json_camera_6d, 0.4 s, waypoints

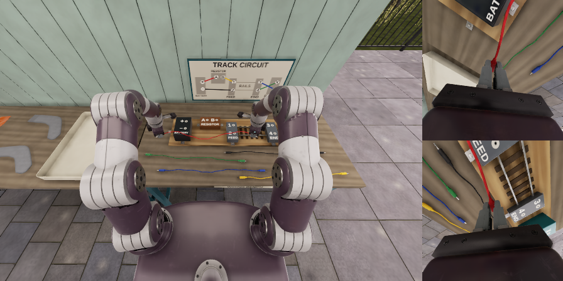R 236 -36 815, 12 43 89, 33 -87 38, 11. L -284 -35 814, -15 42 89, 32 88 -36, 11. Base. Camera 780, 0 -59 -81
{"right": {"position": [0.236, -0.036, 0.815], "rotation": [-0.938, -0.249, 0.242, 0.328, -0.866, 0.378], "gripper": 0.011}, "left": {"position": [-0.284, -0.035, 0.814], "rotation": [0.936, -0.226, 0.268, 0.315, 0.879, -0.358], "gripper": 0.011}, "base": [0.000, 0.000, 0.000]}

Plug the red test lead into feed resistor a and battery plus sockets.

{"right": {"position": [0.215, -0.076, 0.792], "rotation": [-0.807, -0.584, 0.087, 0.584, -0.768, 0.264], "gripper": 0.000}, "left": {"position": [-0.277, -0.071, 0.785], "rotation": [0.820, -0.555, 0.143, 0.573, 0.790, -0.218], "gripper": 0.000}, "base": [0.000, 0.000, 0.000]}
